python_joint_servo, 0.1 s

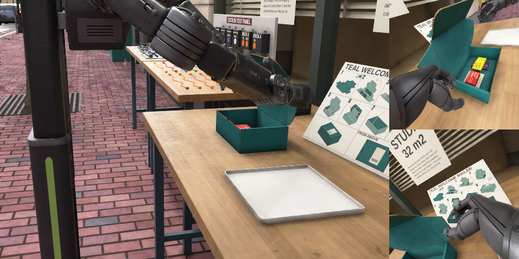R joints 46 65 -75 95 51 10 94, 567 -223 1010, 27 91 -32, 96 -27 2, 31, tips 13 18 105, 17 61 106, 3 62 106, -11 62 102, -23 64 92. L joints 101 46 -140 92 -24 19 140, 514 180 949, -26 -28 -92, -80 60 4, 31, tips 12 -18 104, 18 -62 105, 4 -61 106, -11 -62 102, -23 -64 92. Torso joints 823. Base. Camera 22 -1236 1236, 24 93 -29, 97 -24 1
right.servo_j([0.801, 1.135, -1.316, 1.660, 0.896, 0.179, 1.636])
right.gripper.move(0.031)
right.move_thumb(0.013, 0.018, 0.105)
right.move_index(0.017, 0.061, 0.106)
right.move_middle(0.003, 0.062, 0.106)
right.move_ring(-0.011, 0.062, 0.102)
right.move_little(-0.023, 0.064, 0.092)
left.servo_j([1.757, 0.795, -2.438, 1.603, -0.420, 0.331, 2.449])
left.gripper.move(0.031)
left.move_thumb(0.012, -0.018, 0.104)
left.move_index(0.018, -0.062, 0.105)
left.move_middle(0.004, -0.061, 0.106)
left.move_ring(-0.011, -0.062, 0.102)
left.move_little(-0.023, -0.064, 0.092)
torso.move(0.823)
base.move(0.000, 0.000, 0.000)

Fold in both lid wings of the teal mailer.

right.servo_j([0.835, 1.027, -1.396, 1.483, 0.888, 0.334, 1.729])
right.gripper.move(0.032)
right.move_thumb(0.013, 0.017, 0.105)
right.move_index(0.017, 0.062, 0.106)
left.servo_j([1.708, 0.867, -2.368, 1.571, -0.323, 0.344, 2.492])
left.move_little(-0.023, -0.063, 0.092)
